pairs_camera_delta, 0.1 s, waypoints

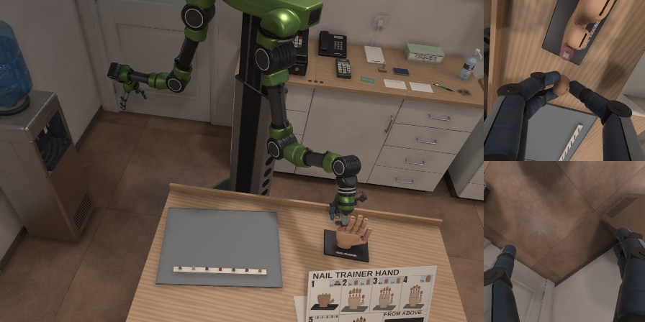R -610 -336 2135, -6 70 71, -72 46 -51, 126, tips 0 -75 146, 12 74 147, -12 74 147. L 357 221 1420, -8 68 73, 18 73 -66, 8, tips 0 13 143, 12 -13 146, -12 -12 146. Base. Camera 2182, 6 -70 -71

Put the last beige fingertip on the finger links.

R: position x=+0 y=+0 z=+0 | L: position x=+37 y=-10 z=-1 rotation rx=+1.0 ry=-6.7 rz=-7.4 grip=-8 thumb thumb_x=+0 thumb_y=-14 thumb_z=-6 index index_x=+0 index_y=+13 index_z=-5 middle middle_x=+0 middle_y=+11 middle_z=-5 | base forward=+0 left=+0 turn_left=+0.0
